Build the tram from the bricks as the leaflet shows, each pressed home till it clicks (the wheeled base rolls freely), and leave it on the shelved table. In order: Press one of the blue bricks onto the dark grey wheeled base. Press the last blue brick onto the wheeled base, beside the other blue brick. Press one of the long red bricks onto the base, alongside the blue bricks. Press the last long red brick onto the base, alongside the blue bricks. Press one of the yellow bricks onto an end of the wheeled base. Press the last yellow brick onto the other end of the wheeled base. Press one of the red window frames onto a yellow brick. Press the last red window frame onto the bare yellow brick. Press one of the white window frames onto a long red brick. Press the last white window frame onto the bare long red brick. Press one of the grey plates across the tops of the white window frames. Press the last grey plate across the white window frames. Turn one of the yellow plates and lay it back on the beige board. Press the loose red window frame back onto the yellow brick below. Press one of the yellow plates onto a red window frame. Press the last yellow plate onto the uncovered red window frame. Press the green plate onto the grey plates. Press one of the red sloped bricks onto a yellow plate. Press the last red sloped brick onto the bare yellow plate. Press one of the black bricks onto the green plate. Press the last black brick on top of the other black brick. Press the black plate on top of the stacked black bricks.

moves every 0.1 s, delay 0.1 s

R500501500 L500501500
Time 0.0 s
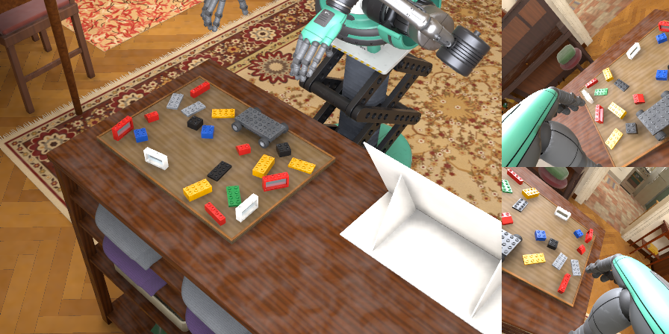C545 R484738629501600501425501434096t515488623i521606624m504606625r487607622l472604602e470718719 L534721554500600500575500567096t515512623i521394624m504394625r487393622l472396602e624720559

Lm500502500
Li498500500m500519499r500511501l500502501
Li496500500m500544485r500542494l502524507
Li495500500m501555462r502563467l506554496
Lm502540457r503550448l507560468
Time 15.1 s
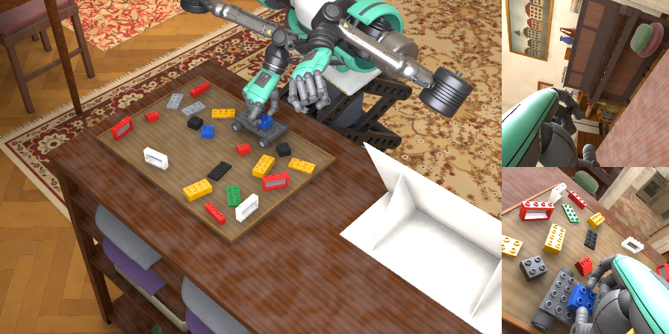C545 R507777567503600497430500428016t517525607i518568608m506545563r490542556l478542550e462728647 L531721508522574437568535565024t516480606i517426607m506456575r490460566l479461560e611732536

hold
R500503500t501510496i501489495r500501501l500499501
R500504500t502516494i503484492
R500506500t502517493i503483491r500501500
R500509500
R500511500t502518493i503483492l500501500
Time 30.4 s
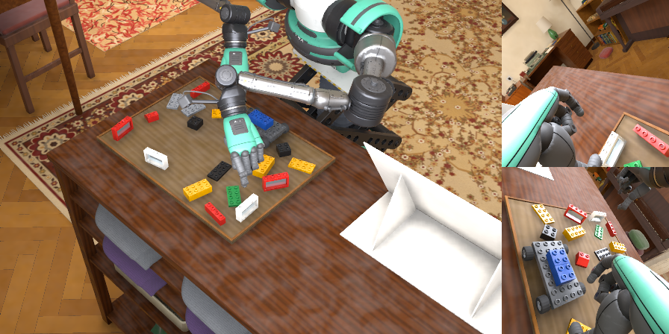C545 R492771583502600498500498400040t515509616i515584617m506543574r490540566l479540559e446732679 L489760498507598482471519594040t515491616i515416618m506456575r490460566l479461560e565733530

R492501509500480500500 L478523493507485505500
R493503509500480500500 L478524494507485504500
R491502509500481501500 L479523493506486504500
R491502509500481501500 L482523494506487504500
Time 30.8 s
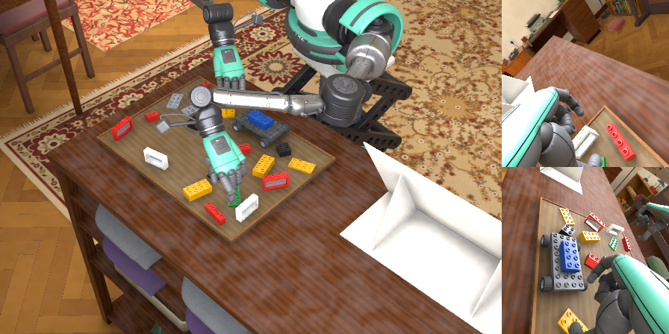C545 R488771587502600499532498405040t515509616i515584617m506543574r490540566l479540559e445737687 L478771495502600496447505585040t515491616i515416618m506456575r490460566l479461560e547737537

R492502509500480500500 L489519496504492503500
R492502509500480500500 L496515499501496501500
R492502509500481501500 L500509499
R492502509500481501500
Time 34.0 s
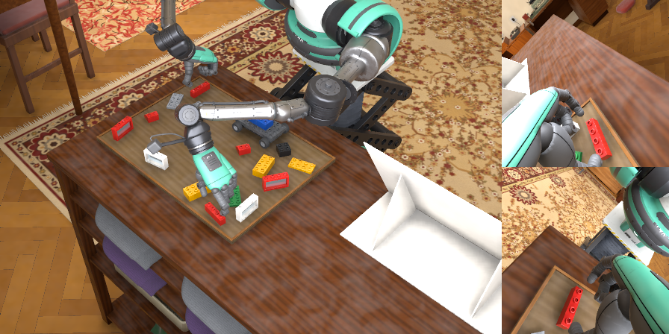C545 R463778614500600500571500570041t515509616i515584617m506543574r490540566l479540559e447729675 L475777494500600500440500580040t515491616i515416618m506456575r490460566l479461560e541739539

L501508500t500502503i500497504
L501516500t500504505i500496505e502502499
L501518500
L501514500t500499500i500503496
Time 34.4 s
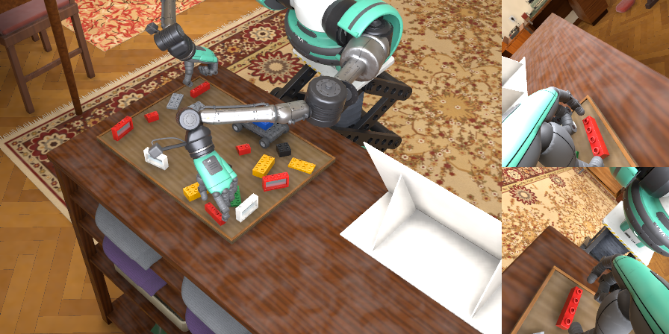C545 R463778614500600500571500570041t515509616i515584617m506543574r490540566l479540559e447729675 L475782494500600500440500580046t515494621i515412622m506456575r490460566l479461560e542741539

L500509500t500494492i500505493
L500505500t500494491i500504493
Lt500497496i500501499
Lt500497504i500505502m500500498r500500499l500500499
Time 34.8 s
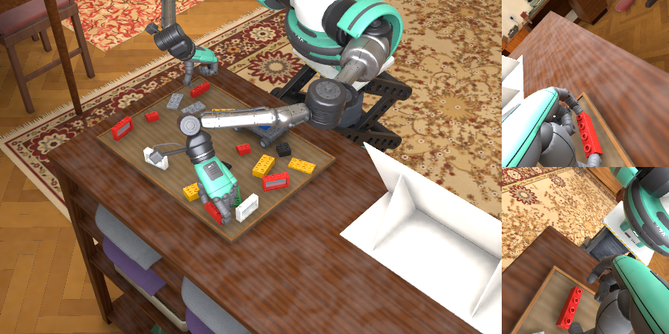C545 R463778614500600500571500570041t515509616i515584617m506543574r490540566l479540559e447729675 L475784494500600500440500580039t515490613i515414615m506456575r490460566l479461560e542742539

Lt500494505i501511502m500500497r500500497l500500497
Lt500490503i501513500m500500497
Lm500500497r500500497l501500497
Lt501488497i501511497m500500497r500500497
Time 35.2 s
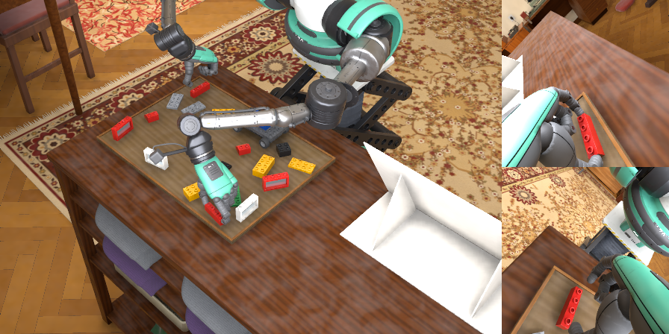C545 R463778614500600500571500570041t515509616i515584617m506543574r490540566l479540559e447729675 L475784494500600500440500580039t515491619i515417618m506456571r490460563l479461557e542742539

Lm500500497l501500498
L500498500m500500497r500500497l500500498
L500495501
L500488502t500489499m500500497r500499497l500500498
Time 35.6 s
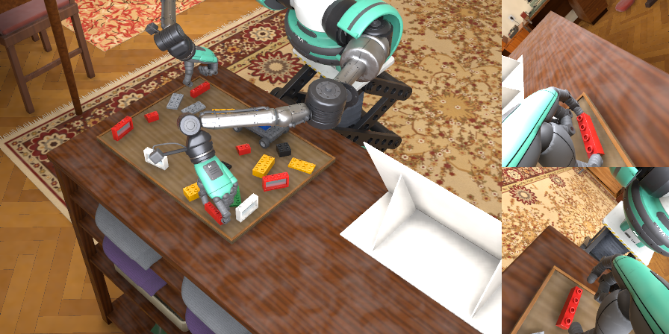C545 R463778614500600500571500570041t515509616i515584617m506543574r490540566l479540559e447729675 L475784494500600500440500580039t516490617i515417617m506456568r490460560l479460555e542742539

L502482505
L506478518500499500500m500500497r500499498l500499498e509486495
L510477533500497500500e517471493
L513482542500497500500e520458494
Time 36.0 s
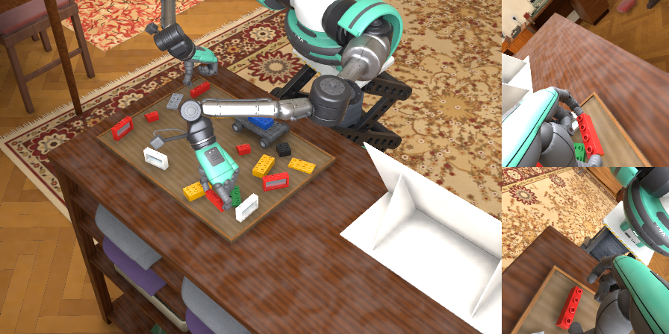C545 R463778614500600500571500570041t515509616i515584617m506543574r490540566l479540559e447729675 L477774502500600499439501579039t515490617i515417617m506456564r491459557l479460552e546735537

L516489547501496500500m500499498r499499499l500499499e519459497
L518494549501496500500e516464500
L517494550501496500500e512467503
Re500499500 L517495550501496499500r500498499e509471505
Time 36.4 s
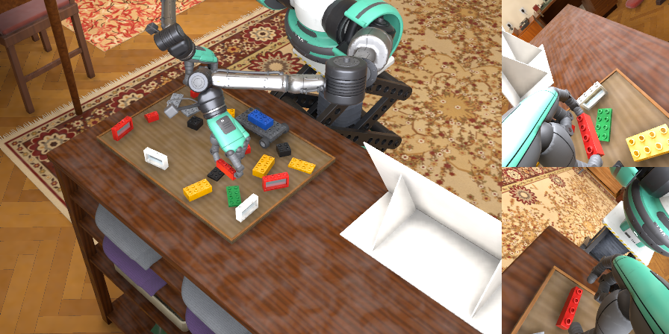C545 R463778614500600500571500570041t515509616i515584617m506543574r490540566l479540559e447729675 L484770520499600498436501577039t515490617i515417617m506455562r490458556l478459551e552723536

L517495550501496499500e506474507
L517496550501497499500e504476508
L516496550501497499500e503473511
L516496550501496500500e499469516
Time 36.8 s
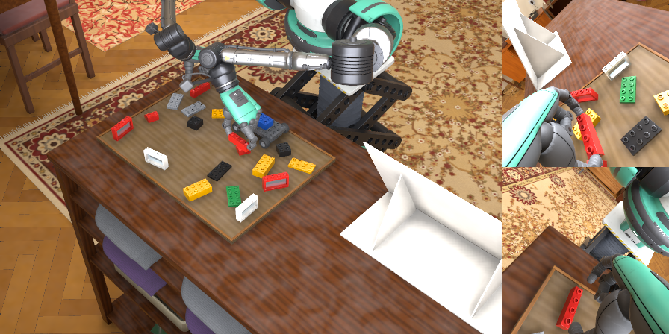C545 R463778614500600500571500570041t515509616i515584617m506543574r490540566l479540559e447729675 L492768541500600498432501573039t515490617i515417617m506455562r490457556l478459551e555712539

L516497550501496500500e498465521
L515497546501497499500e498466523
L513499540501497499500e497476519
L508504525e497489510
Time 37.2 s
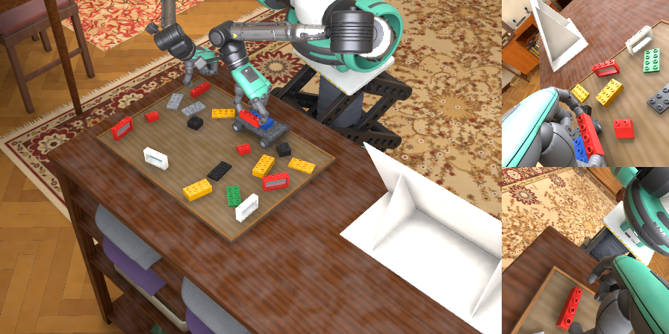C545 R463778614500600500571500570041t515509616i515584617m506543574r490540566l479540559e447729675 L499766561500600498429502570039t515490617i515417617m506455562r490457556l478459551e555698547

L503508511
hold
L500503501501499500500
hold
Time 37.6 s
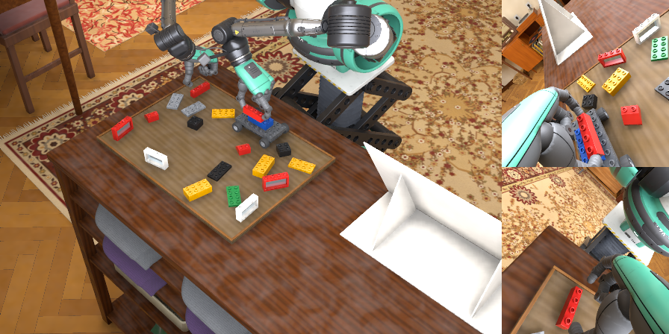C545 R463778614500600500571500570041t515509616i515584617m506543574r490540566l479540559e447729675 L501768566500600498428501569039t515490617i515417617m506455562r490457556l478459551e553696549

hold
L501506499501500500500
L501513497501499499500
L501517497
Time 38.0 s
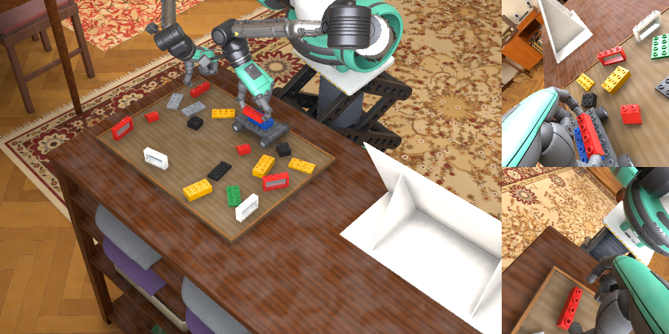C545 R463778614500600500571500570041t515509616i515584617m506543574r490540566l479540559e447729675 L501770565501600500427501568039t515490617i515417617m506455562r490457556l478459551e553696549

L500516499
L501512501
L501507502
L501505501
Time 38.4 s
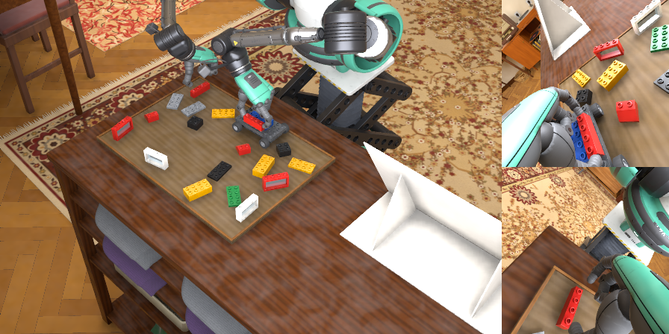C545 R463778614500600500571500570041t515509616i515584617m506543574r490540566l479540559e447729675 L501775565501600500427501568039t515490617i515417617m506455562r490457556l478459551e551699548

L501505501
hold
hold
L500502500
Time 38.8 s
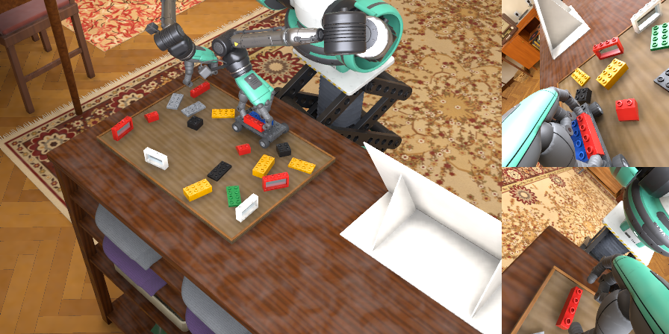C545 R463778614500600500571500570041t515509616i515584617m506543574r490540566l479540559e447729675 L501776565501600500427501568039t515491617i515417616m506455562r490457556l478459551e551699548

hold
Lt500481497i502517497m500500501r500501501
L500503500t502471494i504526493
L500505500t502470494i504528493
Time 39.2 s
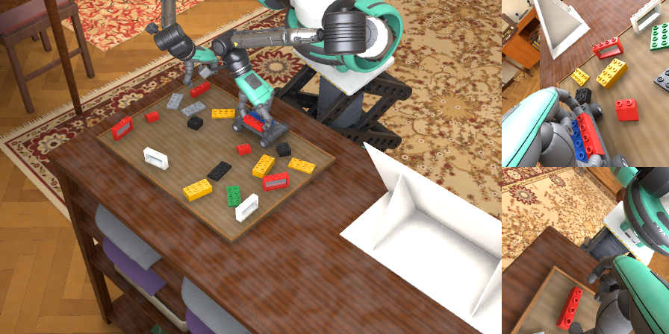C545 R463778614500600500571500570041t515509616i515584617m506543574r490540566l479540559e447729675 L501776565501600500427501568039t515490617i515417616m506455563r490457556l478459551e551699548

L501507500t502471493i503528492r500499500
L501509500t502471493i503528492
L500511500r500499499e498499502
L500510501
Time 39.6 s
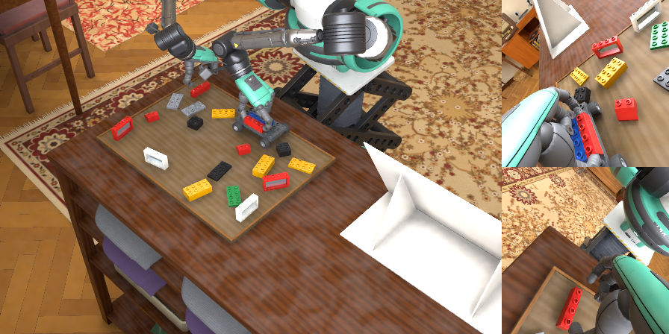C545 R463778614500600500571500570041t515509616i515584617m506543574r490540566l479540559e447729675 L501778565501600499427501568038t515489616i515417616m506455563r490457556l478459551e550699548

L501510501
L501510500
L501510500
hold
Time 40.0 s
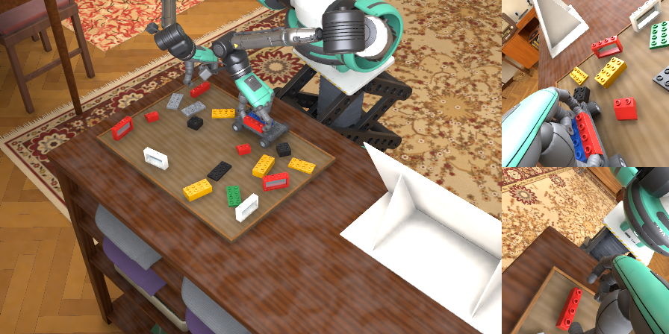C545 R463778614500600500571500570041t515509616i515584617m506543574r490540566l479540559e447729675 L501778565501600499427501568038t515489615i515418615m506455563r490457556l478459551e550699548

hold
hold
hold
R498510498t500500502i500501502e501496498 L501506500
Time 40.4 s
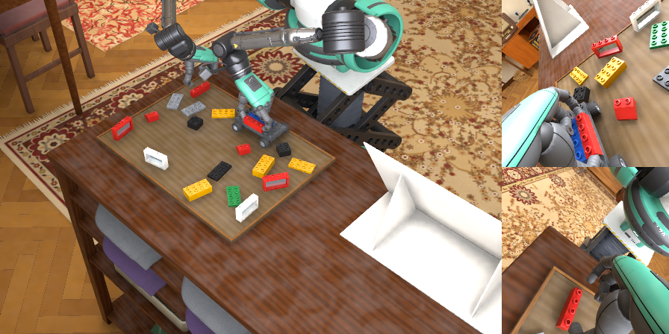C545 R463778614500600500571500570041t515509616i515584617m506543574r490540566l479540559e447729675 L501778565501600499426501568038t515490615i515418615m506455563r490457556l478459551e550699548

R497517497500499499500t500498503i500502503e502494496 L501502500t502480498i502518497
R497518498e501498497 L501501500t500493500i500507500
R499514500t500501499i500497495 L501501501t500500501i500500501
R500510501t500506491i500495492 L500500501t500501502i500499502
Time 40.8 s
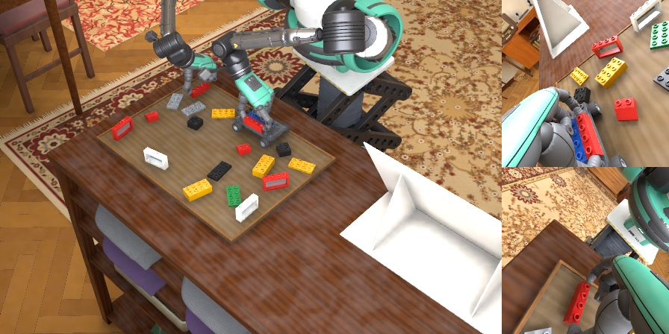C545 R462784614501600500571499571043t515507619i515586620m506543574r490540566l479540559e448728674 L501777565501600500427501568040t515491616i515418616m506455563r490457556l478459551e550699548

R500505500i500495493 L500499501t499501503i500499504
Rt500503501i500498502 L500494500t499501504i500499505
Rt500505505i501492504m500500498r500500498l500500499 L501488500t500502505i500498505
Rt501509505i502488503m500500497r500500497l500500497 L501483500
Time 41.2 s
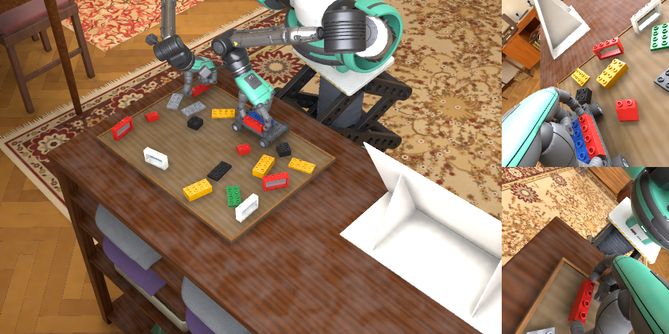C545 R462785614501600500571500571040t515509614i515585615m506543574r490540566l479540559e448730674 L501775565501600500427501568044t514494620i515415621m506455563r490457556l478459551e551698548

Rt501511501i502488500m500500497 L500482501t500501501i500499501m500501504r500502503l500500502
Rt501512497i501488497m500500497r500500497l501500498 L500488501i500499500m500502507r500501503l500501503
Rm500500497r500500497l501501498 L500497500t500500499m500501507r500502506l501502506
Ri501489497m500500497r500500497l500500498 Li500499500m500500506r500501504
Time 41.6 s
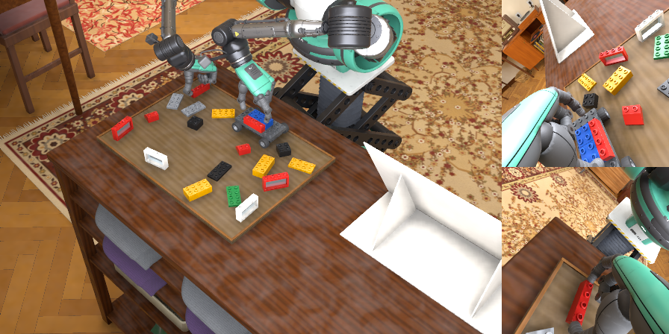C545 R462785614501600500571500571039t515509616i515583616m506543570r490540562l479540556e448729674 L501769565501600500427501568045t514495622i515413623m506457568r490458559l478459553e553696549

Rt500512499m500500497r500500497l500500498 Lt499500500i500499500m500500504l500500503
L500501500500501500500t500498498i500502495m500500503r500501504l500500503
R500499500m500500497r500501497l500501498 L498499497500504500500t501496497i500502498
R500496500 L495497493500508500500t501494498i500504500m500499500r500500502l501500501e504496501
